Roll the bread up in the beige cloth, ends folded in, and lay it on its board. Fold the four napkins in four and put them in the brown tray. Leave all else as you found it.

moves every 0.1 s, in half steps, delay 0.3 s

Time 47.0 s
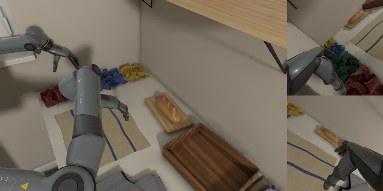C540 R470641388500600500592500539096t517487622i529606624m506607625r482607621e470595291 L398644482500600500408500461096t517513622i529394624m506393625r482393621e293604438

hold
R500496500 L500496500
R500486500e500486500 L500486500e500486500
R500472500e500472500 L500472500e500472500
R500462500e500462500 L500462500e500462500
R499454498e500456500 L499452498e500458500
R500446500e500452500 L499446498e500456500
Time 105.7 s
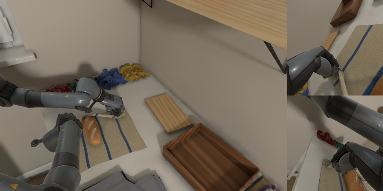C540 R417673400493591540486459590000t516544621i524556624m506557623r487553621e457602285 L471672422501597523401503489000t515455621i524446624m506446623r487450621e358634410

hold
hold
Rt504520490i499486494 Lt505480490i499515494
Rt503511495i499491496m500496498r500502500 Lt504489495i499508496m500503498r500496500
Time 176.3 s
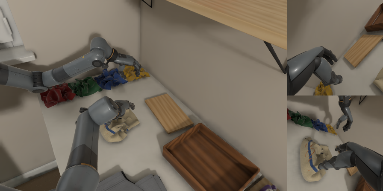C540 R478652395504599513530486594090t539507626i530610621m506617623r481617618e468592276 L488640461517597515405521476049t517486623i527421624m506420624r484420621e378639440

Le511512482
Le522522460
Le525524451
Le527520449
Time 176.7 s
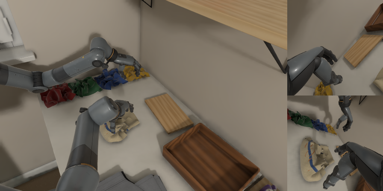C540 R478652395504599513530486594096t518488622i529605624m506607624r482607621e468592276 L488640461518597515405521476049t517486623i527421624m506420624r484420621e379640439

Le522514460
hold
hold
R503496485500504500500 L502508489500514503500t500501500i500499500r500499500
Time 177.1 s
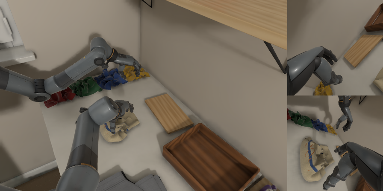C540 R478652394504599513530486594096t518487622i529605624m506607624r482607621e468592276 L488640461517597514405521476049t517486623i527421624m506420624r484420621e383644431

R506494468502510499500 L504518479499526506500m500499500
R508492461502512499500 L503522475498530507500
R508492461502512499500 L503520475496530505500t500501500i500499500m500499500r500499500
R509492463500512500500 L503520478496530505500
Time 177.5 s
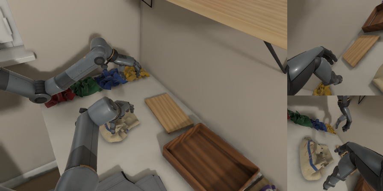C540 R479651392505599513532486594096t518487622i529605624m506607624r482607621e467592274 L489641459517598513403519482050t517486623i527420624m506420624r484420621e384645429

R508494464500512500500 L503522478498530507500t500502500i500499500m500499500r500499500
R508492464502510499500 L505522476498530507500
R508492461502510499500 L503520475496530505500i500499500m500499500r500499500
R508492461500512500500 L503518475496530505500
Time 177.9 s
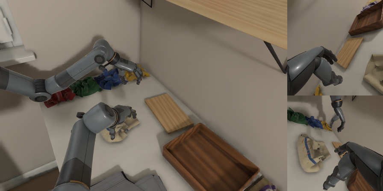C540 R481649384506599513541485590096t518487622i529605624m506607624r482607621e465592266 L489646454515599508401514504051t516487623i527419624m506419624r484419621e384644431

R508492464500512500500 L505522476498528507500i500499500m500499500r500499500
R508492464500512500500 L505522476498528507500
R509492463502512499500e483486471 L505522476496530505500t500501500i500499500r500499500
R509492463502512499500e484480472 L503522475496530505500
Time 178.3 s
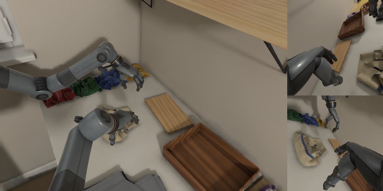C540 R482648376508599514548484586096t518487622i529605624m506607624r482607621e461591259 L490651448511599503404510527054t516488623i527419624m506418624r484418621e385642432

R508492464500510500500e481484475 L502522476498530507500
R509492463500510500500 L503522475499530506500
R509494463500512500500 L503524475501530504500
R512496463500512500500 L502524473500530503500
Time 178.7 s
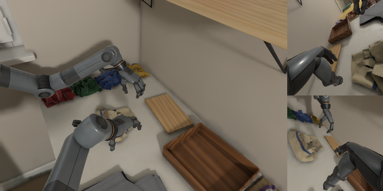C540 R484646368510599514556483581096t518487622i529605624m506607624r482607621e457588252 L491656442506600499412506547055t516489623i527418624m506418624r484417621e388640433

R513494465500510500500 L502526473501530502500
R512494466500510500500 L502528476501530502500
R513494465500512500500 L500530477502528503500
R515494463500512500500 L501534479502526503500
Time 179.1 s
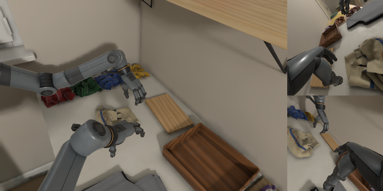C540 R487644360511599513562483576096t518487622i529605624m506607624r482607621e453585247 L491661437503600498425503566055t516489623i527418624m506418624r484417621e392637433

R513494465500510500500 L502536483501522502500
R513494465500510500500 L500542487500512500500
R513494467500510500500 L500542493
R507496480 L499526496
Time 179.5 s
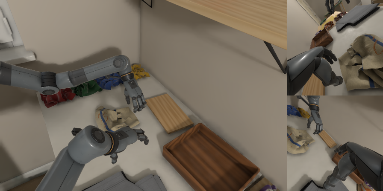C540 R490643352512598513569483571096t518487622i529605624m506607624r482607621e448582242 L492668432500600499441501581055t516489623i527418624m506418624r484417621e395635432

R502498493500502500500 L499508498
L500500500
hold
L500502500
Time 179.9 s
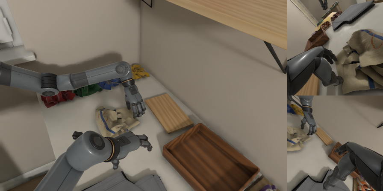C540 R492642346513598512572482567096t518487622i529605624m506607624r482607621e444579239 L492675430501600499444501583055t516489623i527418624m506418624r484417621e396635431

L493514498500504500500
L486526495500506500500
L489524496500504500500
L496514498
L500510500
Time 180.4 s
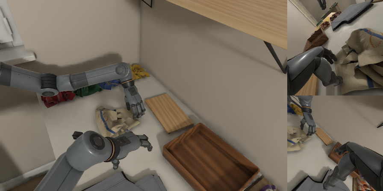C540 R492642346513598512572483567096t518487622i529605624m506607624r482607621e444579239 L491678430501600499445501584055t516489623i527418624m506418624r484417621e396636431

L500510500
R501502502 L500510500500500500500t501500501
hold
hold
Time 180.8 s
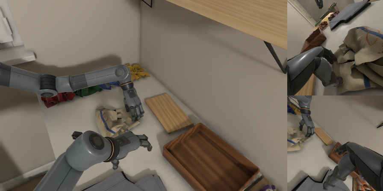C540 R492642346513598512572482567096t518487622i529605624m506607624r482607621e444579239 L490680430501600500446501584056t516490623i527418624m506418624r484417621e395637430

Lt501497500i500501500m500501500r500502500
Lt501494500i500503500r501506500
Lt501488499i499507500m500503500
L498508501t501482498i499509499m500505499r500505500
L500508500497500500500t501483498i499509499m500505499r500504500
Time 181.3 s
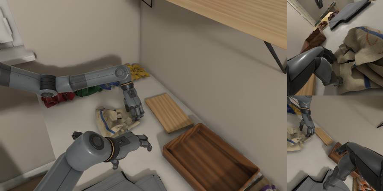C540 R492642346513598512572482567096t518487622i529605624m506607624r482607621e444579239 L490680430501600501446500584056t516490624i527418624m506418624r484417621e395637430

L500510500t501487498i499508499m500506499r500505500
Lt501492499i499506500m500506500r501506500
Lt501497500m500505500r501506500
Li500503500m500504500r500505500
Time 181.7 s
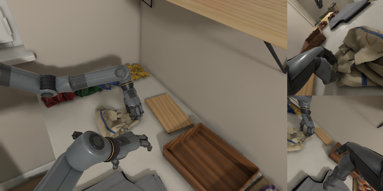C540 R492642346513598512572482567096t518487622i529605624m506607624r482607621e444579239 L490680430501600500446500584032t517474622i526427623m506423624r485425621e395637430

Lt500502501i500502500r500504500
L500510503498500501500t500501501r500503500
Lm500501501
L500510503500500500500i500503500m500502500r500502500
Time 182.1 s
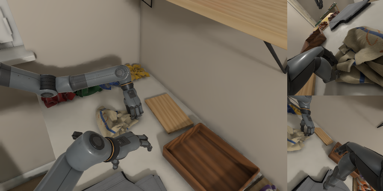C540 R492642346513598512572482567096t518487622i529605624m506607624r482607621e444579239 L490680429501600499446501584023t517470622i526431624m506429623r485431621e395637430

Lt500495499i500505500m500503500r500502500
Lt500493498i499507499m500504499r500502500
Lt500491498i499507499m500504500r500502500
Li500506499m500504500r500502500
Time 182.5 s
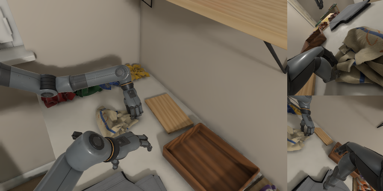C540 R492642346513598512572482567096t518487622i529605624m506607624r482607621e444579239 L490680429501600499446502584022t518469622i525432624m506431624r486434621e395637430

L498508504500500500500t501495499i500504499m500503500r500503500
Lt500496500i500504500m500503500r500503500
L498508504500500500500r500503500
L498510501t500497499i500503500m500502500r500503500
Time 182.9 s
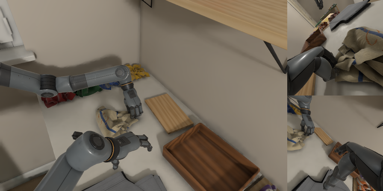C540 R492642346513598512572482567096t518487622i529605624m506607624r482607621e444579239 L490680429501600499446502584008t518462620i525439623m506436623r486437621e395637430

L498510501498500501500t501496499i500504500m500503500r500503500
Lt501495498i500504499
L498510504i500504499m500502500r500502500
Lt500494499i500505499m500502500r500502500
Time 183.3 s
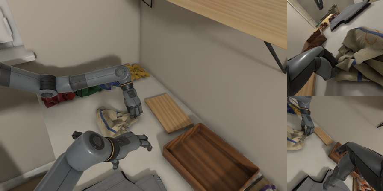C540 R492642346513598512572482567096t518487622i529605624m506607624r482607621e444579239 L490680429502600498447503584002t518459620i525442623m506439623r486440621e394637430

hold
Lm500502500r500502500
L498512504500500500500t501493498i499507498m500503499r500502500
Lr500502500
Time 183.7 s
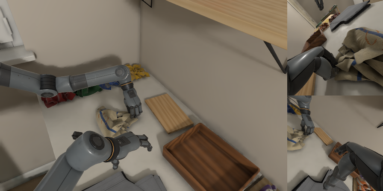C540 R492642346513598512572482567096t518487622i529605624m506607624r482607621e444579239 L490680429502600497447504585000t518458620i524442623m506441623r487443621e395637430

Lm500503499
L498512501r500501500
hold
Lt501492497i499508498m500503499
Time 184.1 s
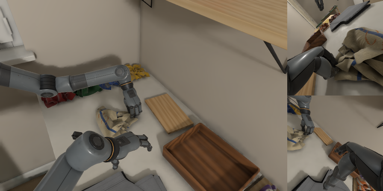C540 R492642346513598512572482567096t518487622i529605624m506607624r482607621e444579239 L490680429503600497447504585000t518458621i524442624m506443624r487446621e394637430

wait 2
L498512504m500503499r500501500
hold
L497508502t501489496i499509497m500504499
L497496500501498502500t501487495i499510496
L496482498i499511496m500504498
L495468496501498502500t502487495m500504498r500501500
L492464496
L488464494502498499500i499512496
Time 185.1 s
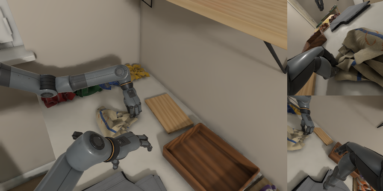C540 R492642346513598512572482567096t518487622i529605624m506607624r482607621e444579239 L490679429502600497446504584000t517457621i524443624m506444624r487447621e394637430

L485466494503498498500t502487495r500501500
L484468495503498498500m500504499
L482470493500498497500i499512495
L480470490500498497500t502486494r500501500
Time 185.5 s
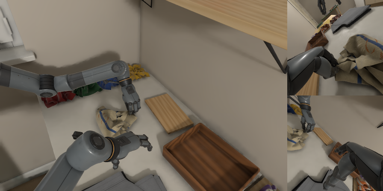C540 R492642346513598512572482567096t518487622i529605624m506607624r482607621e444579239 L488672428502600498445503584000t517457621i524443625m506445623r487448621e392638431

L479472489502498499500m500504498
L479472489502498499500i499512495
L476474491502498499500
L474476489502498496500
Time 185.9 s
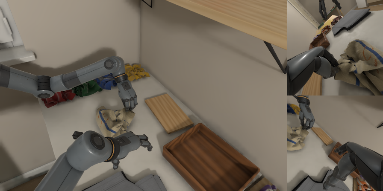C540 R492642346513598512572483567096t518487622i529605624m506607624r482607621e444579239 L484665427505600500444503583000t517457621i524444625m506445624r487449621e388640432

L474478489502496496500
L473480488
L470482487502498499500
L469484486502498499500
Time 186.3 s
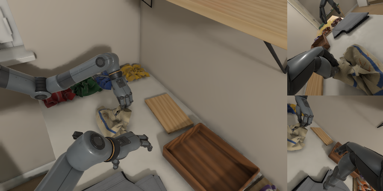C540 R492642346513598512572483567096t518487622i529605624m506607624r482607621e444579239 L479660425507600501442503582000t517457621i524444625m506445624r487450621e383643432

L469488486502498499500
L467490487503498498500
L466492485502498496500
L466496485500498497500e472518489
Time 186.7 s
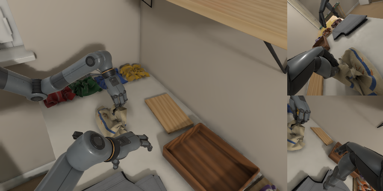C540 R492642346513598512572483567096t518487622i529605624m506607624r482607621e444579239 L473655422509600503440503580000t517457621i524444625m506445624r487450621e378645432

L466498485502498499500m500504498e473518488
L466500485503498498500
L466504485503496498500
L466508485502496499500
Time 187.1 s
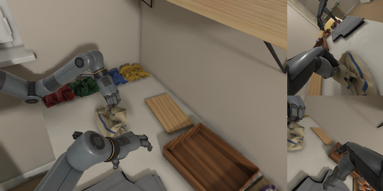C540 R492642346513598512572483567096t518487622i529605624m506607624r482607621e444579239 L466654419511599504439503579000t517457621i524444625m506446624r487450621e372649431

L466510485502498499500
L469514486502498496500
L470516487502496496500
L470518487503496498500
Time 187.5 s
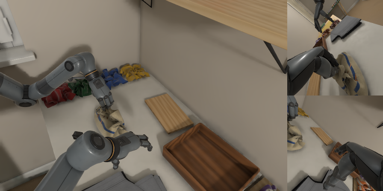C540 R492642346513598512572483567096t518487622i529605624m506607624r482607621e444579239 L458654416513599507437503578000t517457621i524444625m506446624r487450621e364652429

L472522489503496498500
L473524488505496496500
L476526488505496496500
L477526490504496495500
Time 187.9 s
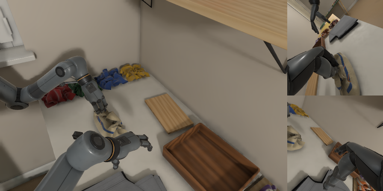C540 R492642346513598512572483567096t518487622i529605624m506607624r482607621e444579239 L452658413515598509435503576000t517457621i524444625m506446624r487450621e355654426

L478526491504496495500
L488516494
L496506498
hold
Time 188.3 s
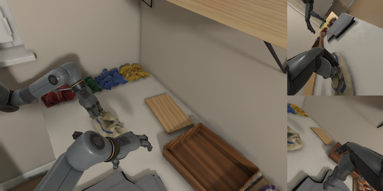C540 R492642346513598512572483567096t518487622i529605624m506607624r482607621e444579239 L446663411518598513433503574000t517457621i524444625m506446624r487450621e345656423

hold
L500500500
hold
L495504496500500497500
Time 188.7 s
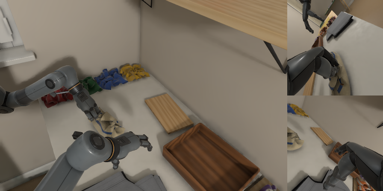C540 R492642346513598512572483567096t518487622i529605624m506607624r482607621e444579239 L445665410519597514432503574000t517457621i524444625m506446624r487450621e342656422

L489506496502500496500
L487508493502500496500
L487510493502500496500e479502486
L488512494503500498500e479502486
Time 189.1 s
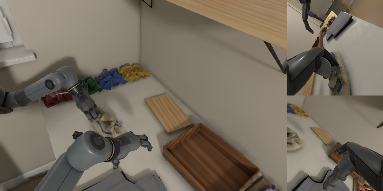C540 R492642346513598512572483567096t518487622i529605624m506607624r482607621e444579239 L444666410520597514432503574000t517457621i524444625m506446624r487450621e341656421

L489512496505500496500e479500489
L490512497504500495500
L489514496504500495500
L491514494505500496500
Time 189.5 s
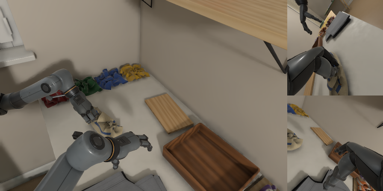C540 R492642346513598512572483567096t518487622i529605624m506607624r482607621e444579239 L441668409523596517432503574000t517457621i524444625m506446624r487450621e335656418

L492514496505500496500
L493516498504500495500
L495514496504500495500
L495508496503500498500
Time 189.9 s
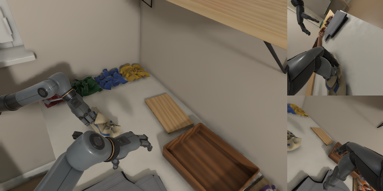C540 R492642346513598512572482567096t518487622i529605624m506607624r482607621e444579239 L440671408526594520432503574000t517457621i524444625m506446623r487450621e331656417

L497504500
hold
hold
hold
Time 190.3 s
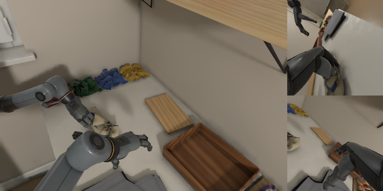C540 R492642346513598512572482567096t518487622i529605624m506607624r482607621e444579239 L439673407529593522433503574000t517457621i524444625m506446623r487450621e327655415

hold
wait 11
L504496502498500501500
L508492504497500502500
L512490506497500502500
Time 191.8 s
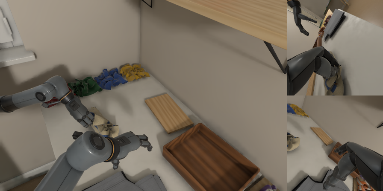C540 R492642346513598512572482567096t518487622i529605624m506607624r482607621e444579239 L439673407529593522433503574000t517457621i524444625m506446623r487450621e327655415

L512490506497500502500
L511490504498500504500
L511490504498500504500
L512490506497500502500
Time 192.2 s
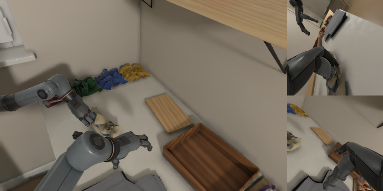C540 R492642346513598512572483567096t518487622i529605624m506607624r482607621e444579239 L440671408528594520433504574000t517456621i524444625m506446623r487450621e330655416

L512490506497500502500
L512492506497500502500
L512494506
L507496502498500501500
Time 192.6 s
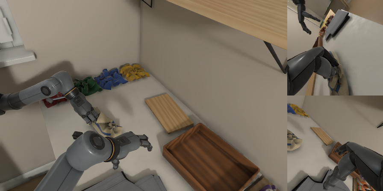C540 R492642346513598512572482567096t518487622i529605624m506607624r482607621e444579239 L443669409525595518433504574000t517456621i524444625m506446623r487450621e334656418

hold
hold
hold
Lt502488496i499510496m500503499r500499500
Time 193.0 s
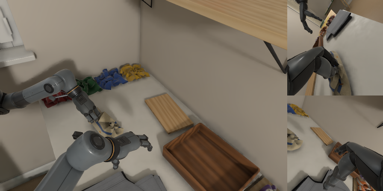C540 R492642346513598512572483567096t518487622i529605624m506607624r482607621e444579239 L445668410524596517432504574000t517456621i524444625m506446623r487450621e338656420

Lt501497499i500504498m500499500r500495500
Lt500507502i500498500m500495501r499493500
Lt500511502i500495500m500494501r499493500
Lt500512502m500495501r499493500
Lt500507501
Lt500502500i500499500m500499500
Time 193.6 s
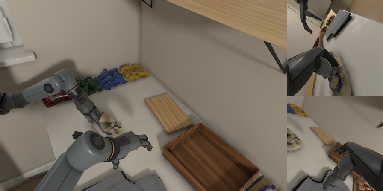C540 R492642346513598512572483567096t518487622i529605624m506607624r482607621e444579239 L445668410524596517432504574000t517457622i524444624m506444624r487446621e338656420

hold
Lt500505500i500495500m500495500r500495500
L498498501t500505500
L497498500t500505500m500495500r500495500
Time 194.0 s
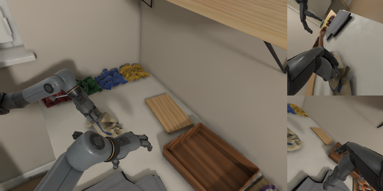C540 R492642346513598512572483567096t518487622i529605624m506607624r482607621e444579239 L445668410524596517432504574013t517468624i525439625m506439625r486439621e338656420

L496496498t500506500i501494500m500494500r499494500
L495494496t500504500i500496500m500496500r500496500
L493490498t500507500i501493500m500493500r499493500
L494486499498496504500t500504500i500497500m500497500r500497500
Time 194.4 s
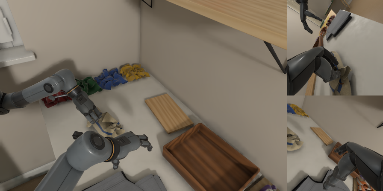C540 R492642346513598512572483567096t518487622i529605624m506607624r482607621e444579239 L444668410524596517432504574022t517472623i525434625m506434625r486434621e338656420

L497478500493492510500t500505500i500496500m500496500r500496500e522504496
L503468500488486511500i500497500m500497500r500497500e532506493
L509460506486478508500t500504500i500495500m500495500r500495500e535506496
L516456511486472505500t500504500e538508496
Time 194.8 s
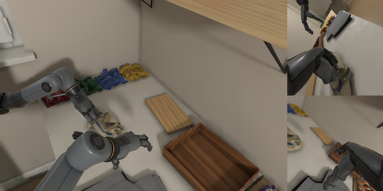C540 R492642346513598512572482567096t518487622i529605624m506607624r482607621e444579239 L443666410523596517432503573035t517479623i526428625m506427625r485427621e338656420

L521456514488470504500t500507500i501493500m500493500r499493500e545506496
L529462518488470504500t500504500i500496500m500497500r500497500
L534468522485470504500t500508500i501492500m500493500r499493500
L536474520487470503500t500503500i500497500m500497500r500497500
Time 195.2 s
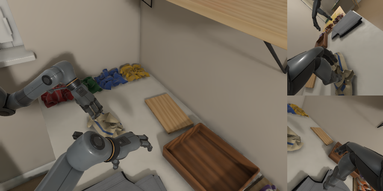C540 R492642346513598512572483567096t518487622i529605624m506607624r482607621e444579239 L445657411514599509419506559045t516484623i526423625m506422625r485422621e348658418

L533478517490468503500t500508500i501493500m500493500r499493500
L526484511494476502500t500511500i501490500m500489500r499489500
L511492504497488500500
hold
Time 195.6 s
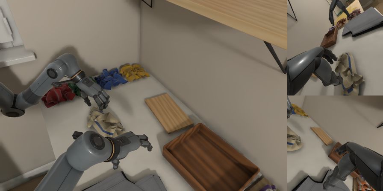C540 R492642346513598512572482567096t518487622i529605624m506607624r482607621e444579239 L451651415510599503409508540058t516490623i527416625m506416625r484416621e356658418

Li500498500
hold
L502502499500494500500t501502500i500498500m500498500r500498500
L502504496500484500500
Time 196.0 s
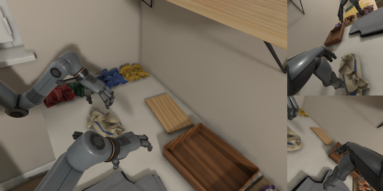C540 R492642346513598512572483567096t518487622i529605624m506607624r482607621e444579239 L455648416509600501405509529078t516500624i528406625m506406625r483406621e359658418

L501506494500476500500t500503500i500498500m500497500r500497500
L499506496498472501500t500502500i500498500
L499506496498470501500t500503500i500497500m500497500r500497500
L501506494498472501500
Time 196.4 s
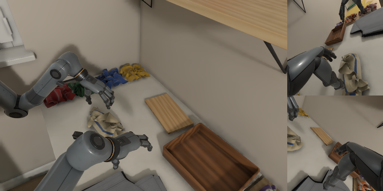C540 R492642346513598512572483567096t518487622i529605624m506607624r482607621e444579239 L455649416509600501403509524082t517503623i528404625m506404625r483404621e359658417

L502506493498472501500t500503500i500498500m500497500r500497500
L501506494501472502500
L501506494501472502500t500502500i500498500m500497500r500497500
L501506494498472501500i500498500e500498503
